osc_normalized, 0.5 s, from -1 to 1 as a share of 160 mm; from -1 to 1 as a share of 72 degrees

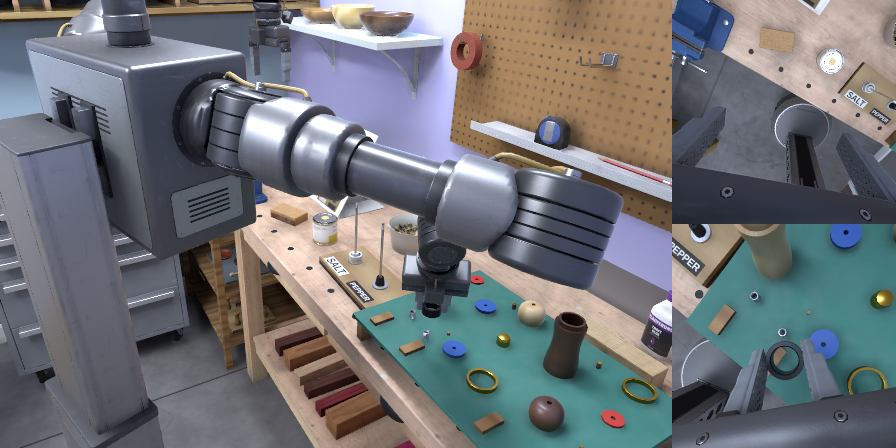R 365 -379 167, 36 22 -91, 53 -85 0, 34. L 555 289 468, 0 0 -100, 0 -100 0, 110. Base. Camera -319 -783 725, 65 61 -45, 69 -72 1

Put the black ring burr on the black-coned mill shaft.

[0.375, 0.597, 0.177, 0.002, 0.000, 0.015, 0.47, 0.000, 0.000, 0.000, 0.000, 0.000, 0.000, -1.00, 0.000, 0.000, 0.000]
